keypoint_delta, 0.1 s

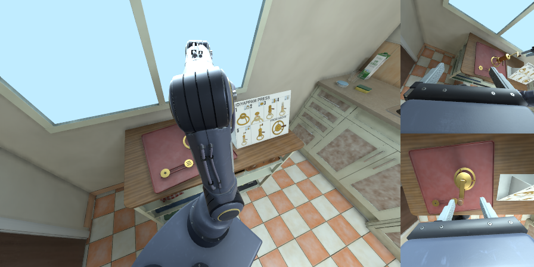R -16 381 526, -3 99 13, 91 -2 41, 60. L -438 231 -31, -11 66 74, 82 -36 44, 110. Base. Head -47 49. Camera 732, 0 76 66, 100 0 0

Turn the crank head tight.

R522497463502501510491494528 L500500500500500499500500499 B500500500
